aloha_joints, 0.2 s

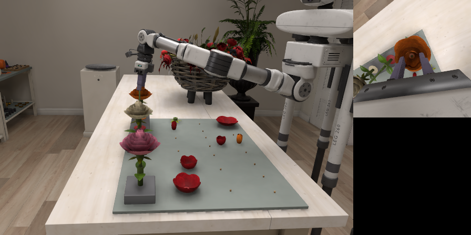R joints -3 105 87 61 -98 -93 -31, 824 -321 1094, 12 -7 -99, -47 -88 0, 38. Torso joints 668. Base. Camera 1036 895 1381, -29 -90 -33, -96 29 4
[-0.047, 1.835, 1.512, 1.060, -1.704, -1.628, -0.537, 0.34, 0.668, 0.000, 0.000, 0.000]

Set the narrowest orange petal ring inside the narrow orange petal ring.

[-0.046, 1.835, 1.512, 1.060, -1.704, -1.629, -0.537, 0.39, 0.668, 0.000, 0.000, 0.000]
